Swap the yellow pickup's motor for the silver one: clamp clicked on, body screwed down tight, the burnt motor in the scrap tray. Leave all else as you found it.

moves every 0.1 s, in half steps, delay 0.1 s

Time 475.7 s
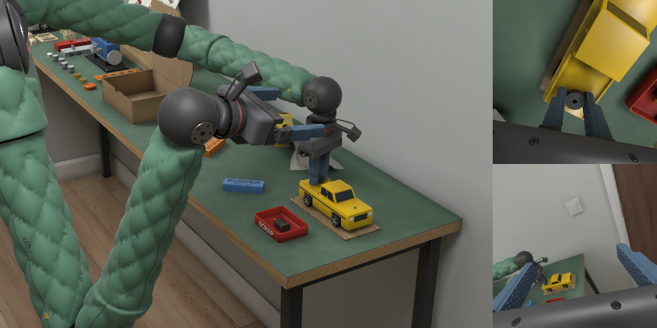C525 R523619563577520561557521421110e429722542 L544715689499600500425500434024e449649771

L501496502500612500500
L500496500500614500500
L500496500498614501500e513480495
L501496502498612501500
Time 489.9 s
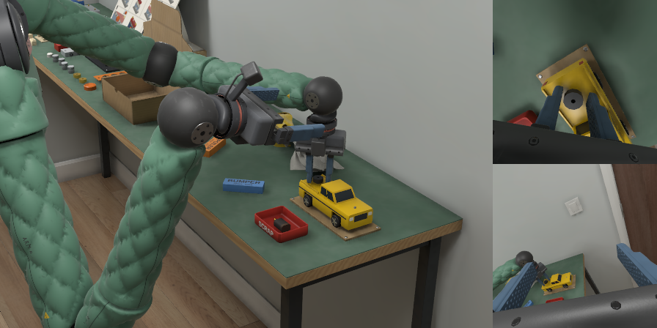C525 R523619563577520561557521421110e429721542 L544715689499600500599501487033e443666764

L497496502500400500500
L498498501500438500500
L498498501502476499500
hold
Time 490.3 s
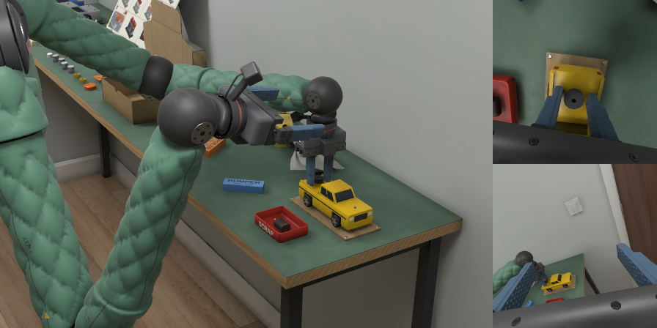C525 R523619563577520561557521421110e429721542 L544715689499600500590501544033e440674759

L496496500500502500479
hold
hold
L498498501
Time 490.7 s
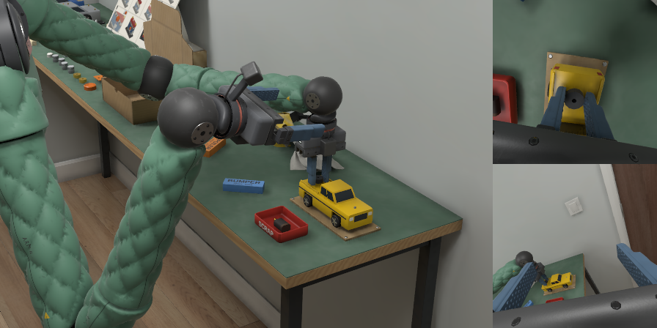C525 R523619563577520561557521421110e429721542 L544715689499600500590501544024e440674759

L499498503499506498500
L499498503499544498500
L499498503500586500500
L499498503500608500500
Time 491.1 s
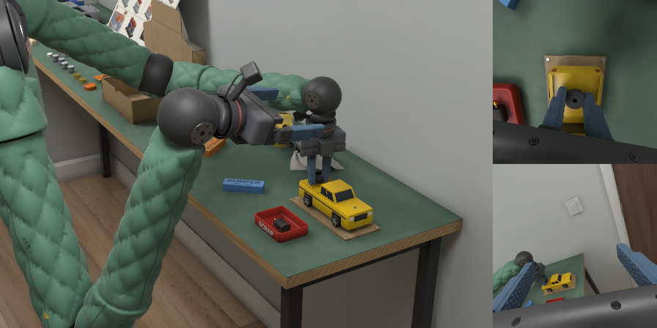C525 R523619563577520561557521421110e429721542 L544715689499600500597501523023e440672760

L499498503500612500500
L499498503500612500500
L499498503500610500500
L501498502500612500500
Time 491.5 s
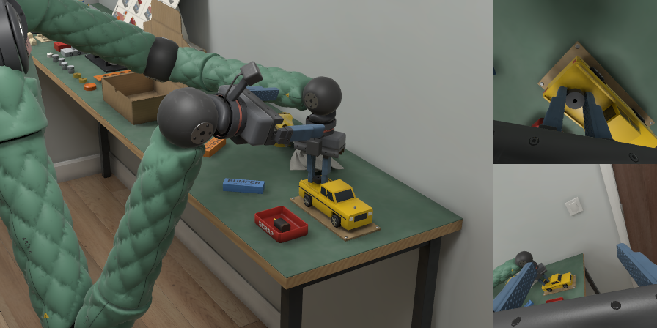C525 R523619563577520561557521421110e429721542 L544715689499600500584501445023e443663765

L501498502500614500500
L501498502500612500500
L501498502499612498500
L501498502499612498500
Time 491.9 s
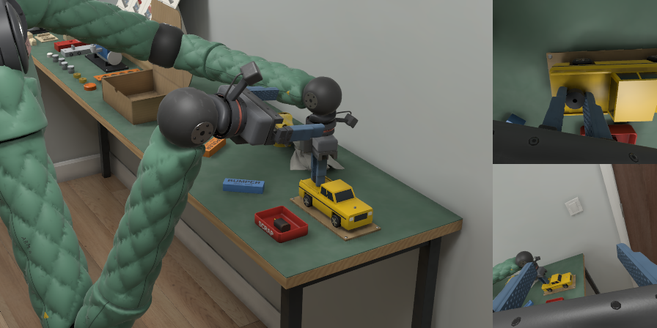C525 R523619563577520561557521421110e429721542 L544715689499600500516500401023e446655769

L501498502499612498500
L501498502499612498500
L501498502499614498500
L500498500499612498500
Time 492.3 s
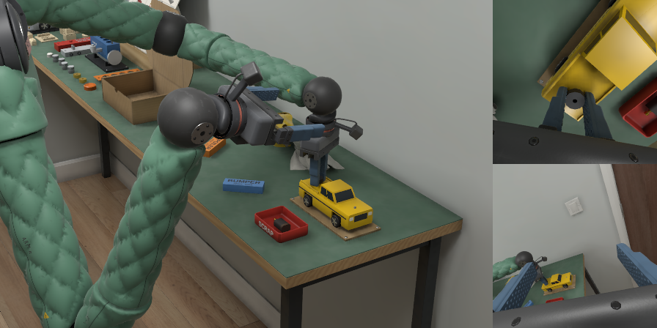C525 R523619563577520561557521421110e429721542 L544715689499600500439500421023e449647771

L500498500500612500500
L500498500500612500500
L500498500498612501500
L500498500498612501500
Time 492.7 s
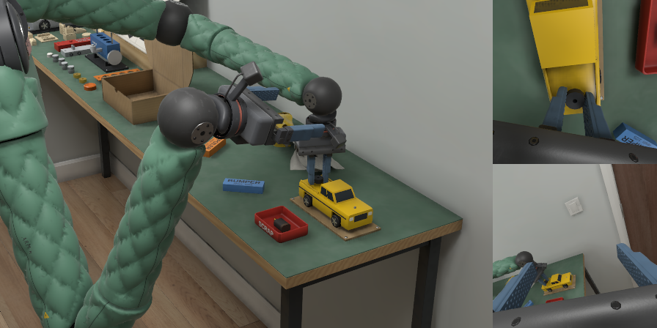C525 R523619563577520561557521421110e429721542 L544715689499600501400499492023e451641772

L500498500498612501500
L500498500498612501500
L500498500500610500500
L500498500499612498500
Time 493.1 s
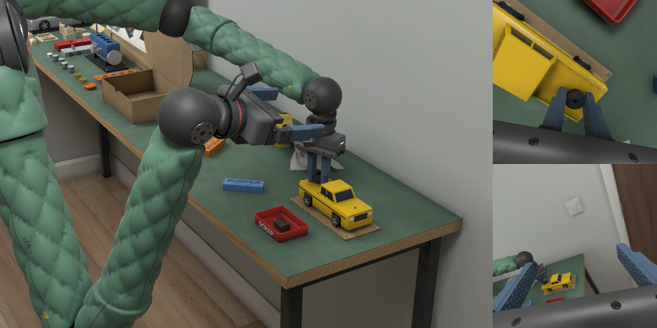C525 R523619563577520561557521421110e429721542 L544715689499600500426499567023e453635773

L500498500499612498500
L500498500500614500500
L500498500500612500500
L500498500500612500500
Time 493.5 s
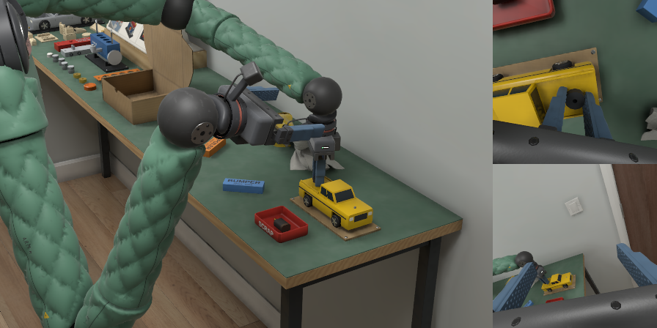C525 R523619563577520561557521421110e429721542 L544715689499600500498500600023e455630773

L500498500500606500500
L500498500499566498500
L500498500499526498500
hold
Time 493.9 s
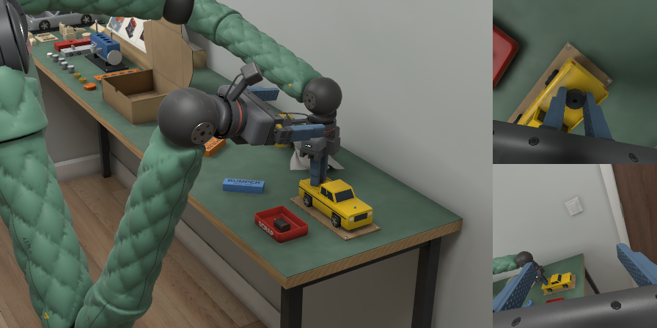C525 R523619563577520561557521421110e429721542 L544715689499600501555500583023e456626773

hold
L498496501500500500500
hold
hold
hold
L497496502
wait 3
L498496501500496500510
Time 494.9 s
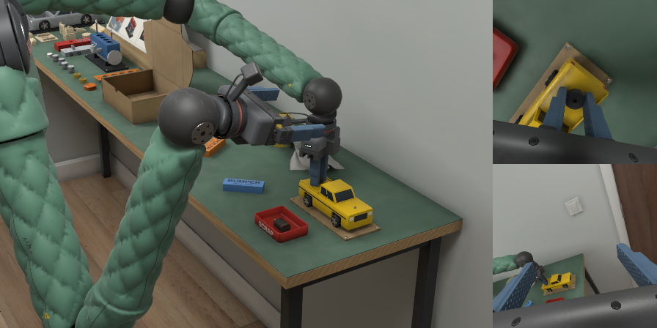C525 R523619563577520561557521421110e429721542 L544715689499600501556500583023e456626773

L500496500498486501500
L500496500497450499500
L498498501499412498500
L497498502500392500500
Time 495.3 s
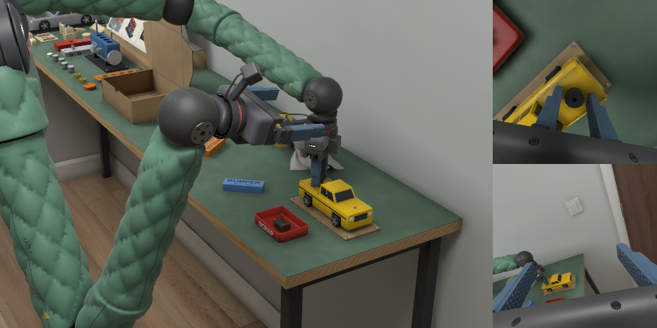C525 R523619563577520561557521421110e429721542 L544715689500600500533500594033e456627773

L496498500500390500500
L497498499502390499500
L497498499500390500500
L498498501500388500500
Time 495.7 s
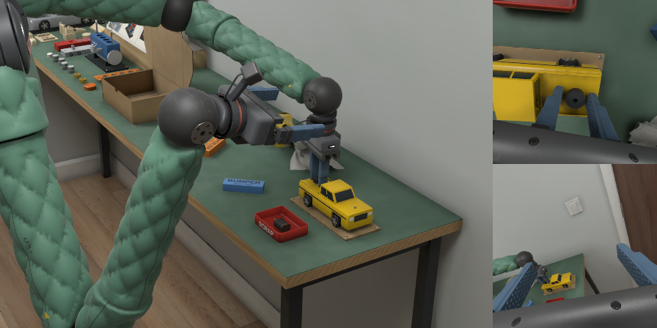C525 R523619563577520561557521421110e429721542 L544715689500600500453499588033e454631773

L498496504500390500500
L498498501500392500500
L497498502502390499500
L498496501502388499500
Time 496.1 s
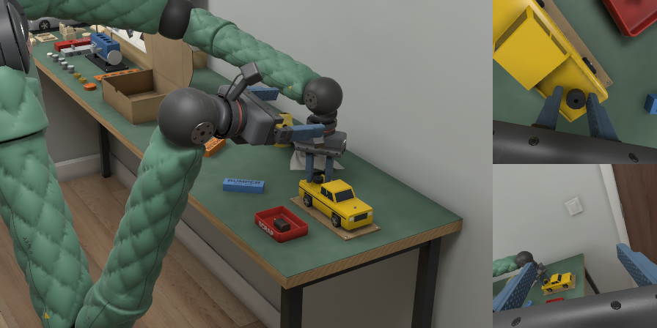C525 R523619563577520561557521421110e429721542 L544715689499600500403499526033e453637773

L497498499500392500500
L497498499500390500500
L497498502502390499500
L497498502502388499500
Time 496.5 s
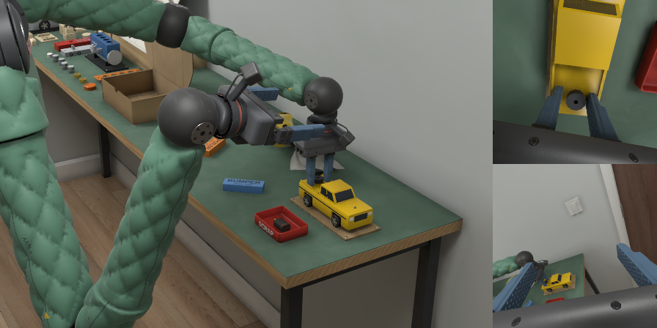C525 R523619563577520561557521421110e429721542 L544715689499600500414499448033e451642772

L498496501501388497500
L497498499499390498500
L498496501500392500500
L497498502500390500500
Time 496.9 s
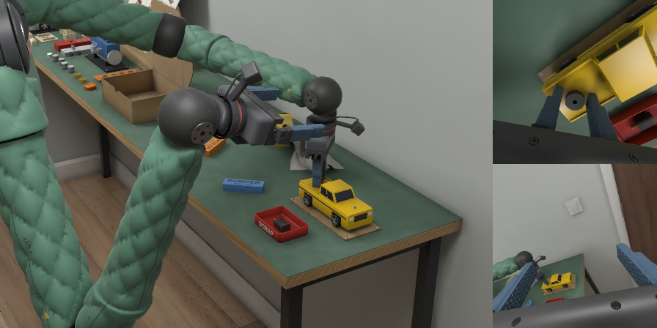C525 R523619563577520561557521421110e429721542 L544715689500600500480500402033e448648771

L498498501502390499500
L497498502502392499500
L498496501500392500500
L497498502500390500500
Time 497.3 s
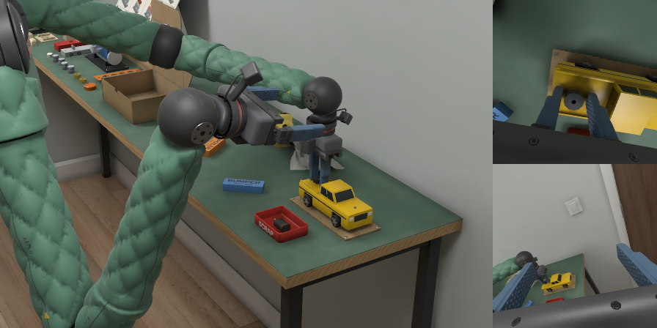C525 R523619563577520561557521421110e429721542 L544715689500600500558500419033e446655769

L498498501500392500500
L497498499500390500500
L497498499502390499500
L497496502502390499500
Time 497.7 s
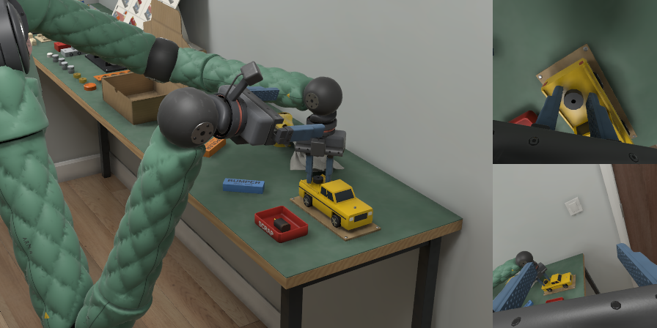C525 R523619563577520561557521421110e429721542 L544715689499600500599501485033e443664765

L497498502500396500500
L498498501500436500500
hold
hold
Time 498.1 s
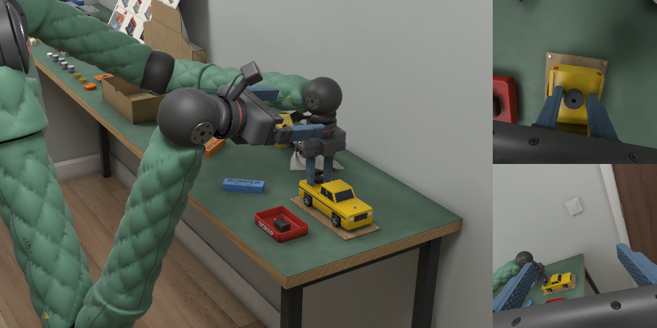C525 R523619563577520561557521421110e429721542 L544715689499600500590500544033e441671761

L497496502500500500479
hold
hold
hold
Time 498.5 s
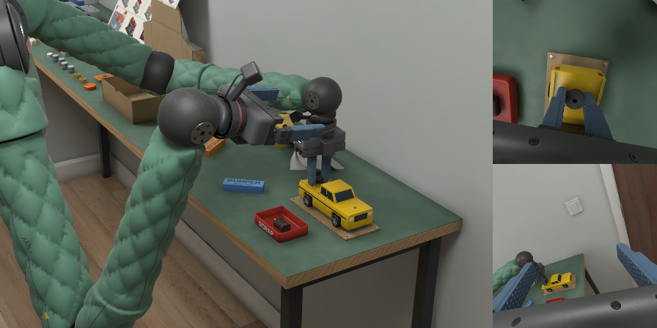C525 R523619563577520561557521421110e429721542 L544715689499600500590501544024e441671761

L501498502500508500500
L501498502499546498500
L501498502499588498500
L499498503500608500500
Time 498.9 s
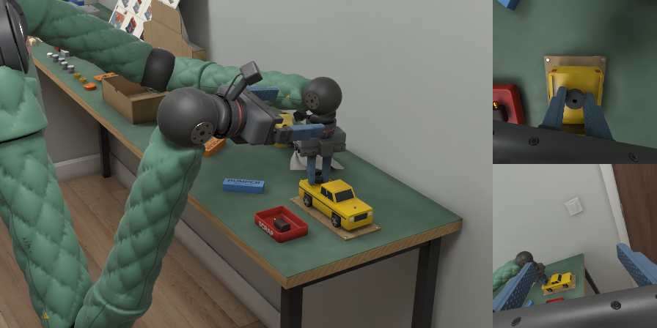C525 R523619563577520561557521421110e429721542 L544715689499600500597501523024e441670762

L499498503500612500500
L501498502500612500500
L501498502500612500500
L501498502500614500500
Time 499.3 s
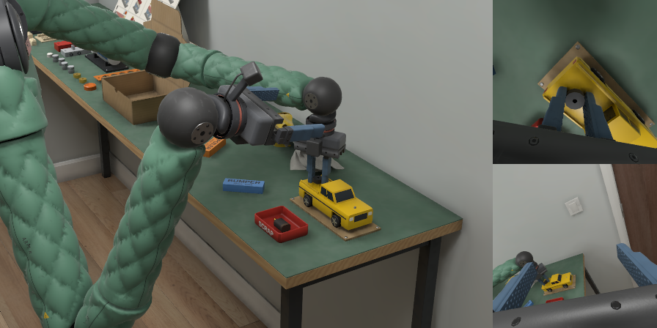C525 R523619563577520561557521421110e429721542 L544715689499600500583501445024e444661766

L501498502500612500500
L501498502500614500500
L501498502500610500500
L501498502500610500500
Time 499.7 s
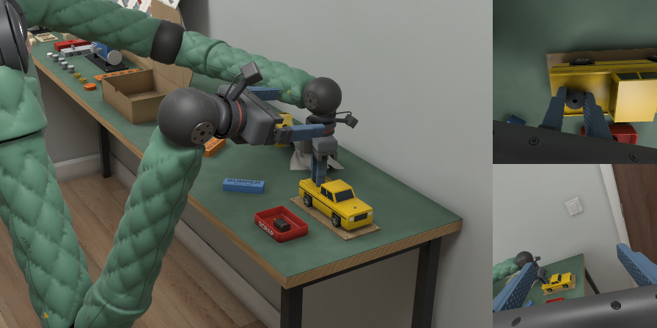C525 R523619563577520561557521421110e429721542 L544715689499600501516501401024e447653769

L501498502497614499500
L501498502497612499500
L501498502499614498500
L500498500499614498500
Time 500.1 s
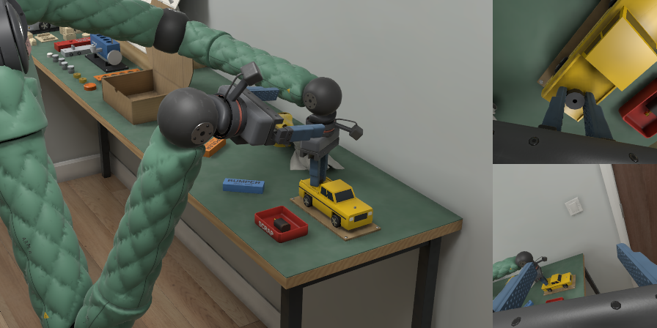C525 R523619563577520561557521421110e429721542 L544715689499600500439500421024e450646771

L500498500500612500500
L500498500498614501500
L500498500498612501500
L500498500498612501500
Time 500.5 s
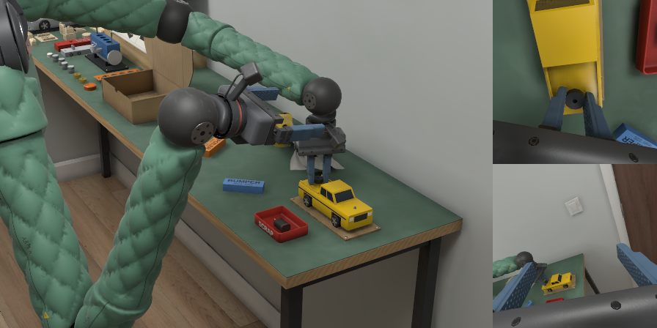C525 R523619563577520561557521421110e429721542 L544715689500600500400500491024e452639773

L500498500498614501500
L500498500500614500500
L500498500500610500500
L500498500500612500500
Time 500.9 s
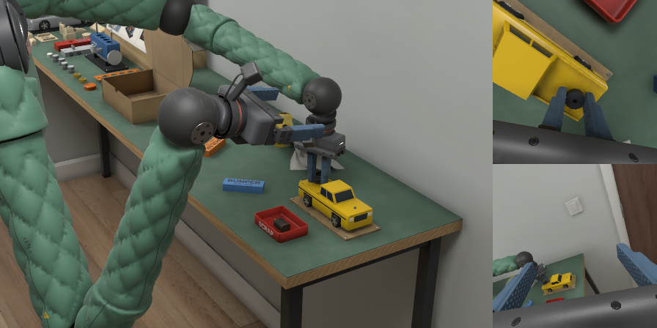C525 R523619563577520561557521421110e429721542 L544715689500600500426499567024e453634773

L500498500500610500500
L497498499500584500500
L497498499500558500500
L497496502500482500500
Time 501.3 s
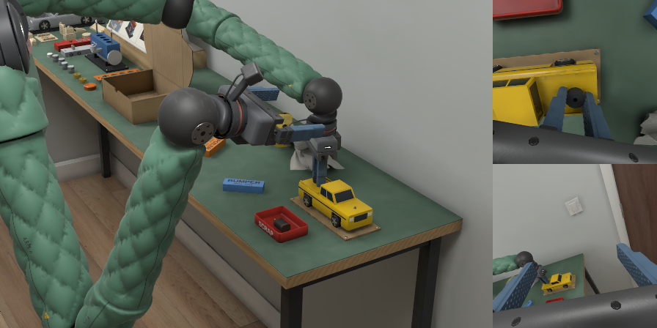C525 R523619563577520561557521421110e429721542 L544715689500600500483500599022e455630773

hold
hold
hold
hold
L498496501500524500500
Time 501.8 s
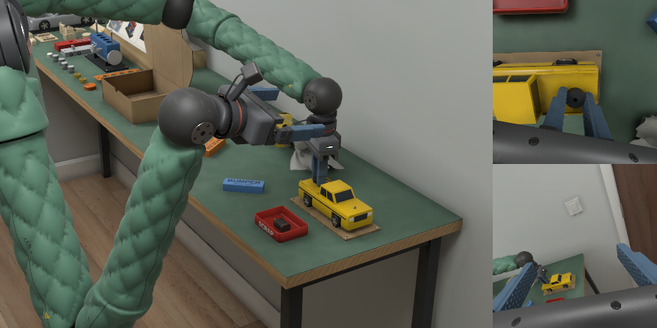C525 R523619563577520561557521421110e429721542 L544715689500600500472500596022e455630773

L498496501500550500500
L497496502500564500500
L497496502500566500500
L497496502500566500500
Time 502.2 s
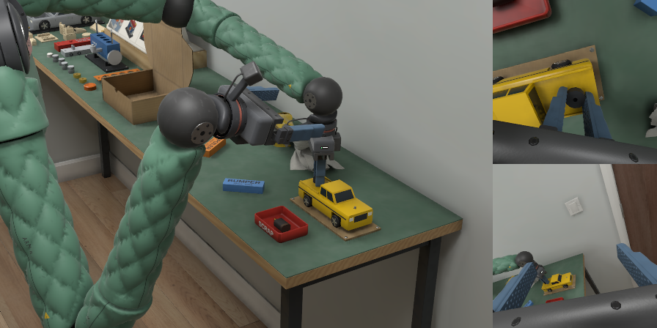C525 R523619563577520561557521421110e429721542 L544715689500600500500500600022e455628773

L497496502500562500500
L497496502500540500500
hold
hold
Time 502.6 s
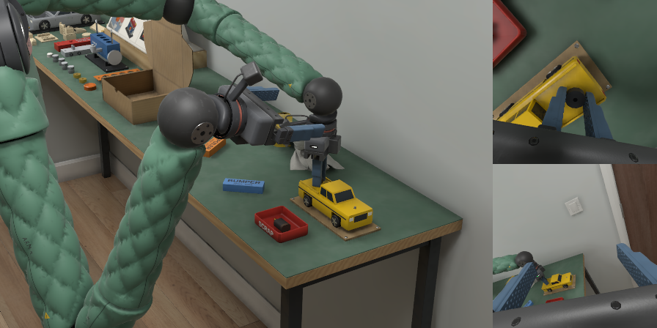C525 R523619563577520561557521421110e429721542 L544715689500600500537500593024e456627773

L498496504502504499510
hold
L498496504500502500500
hold
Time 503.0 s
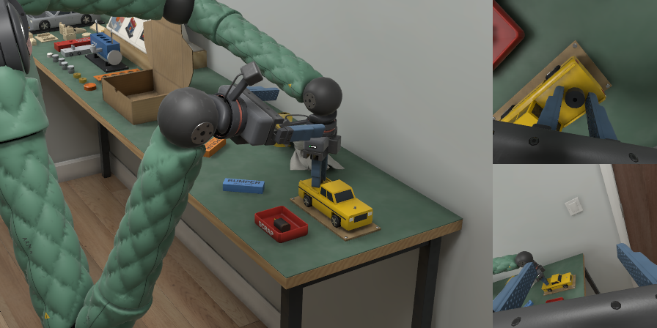C525 R523619563577520561557521421110e429721542 L544715689500600500539500592033e456626773

hold
L498490504
L498482504
L499466503
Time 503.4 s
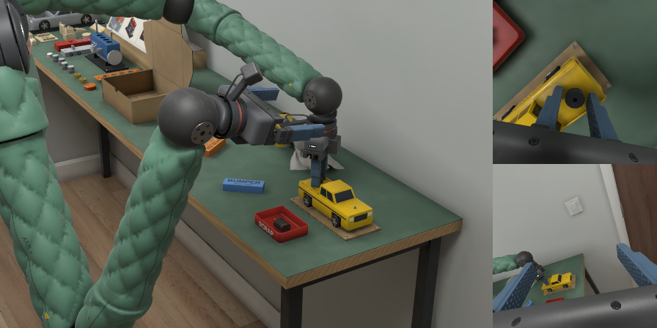C525 R523619563577520561557521421110e429721542 L544715689499600500540500592033e456626773

L498450501501500497500
L493438500501500495500
L485434502501500490500
L478432501500500484500
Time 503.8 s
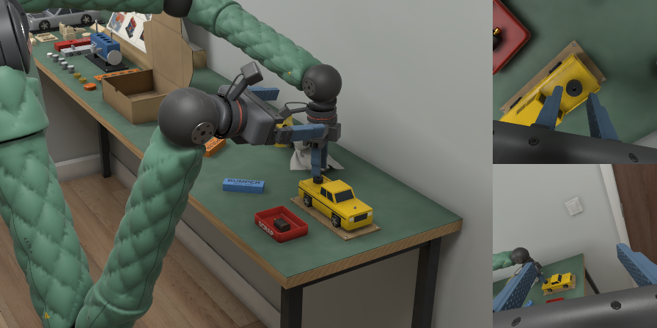C525 R523619563577520561557521421110e429721542 L544706689501600500540499592034e455622776

L470440501499500478500
L469450502499500475500
L473462502499500478500
L479474500500500484500
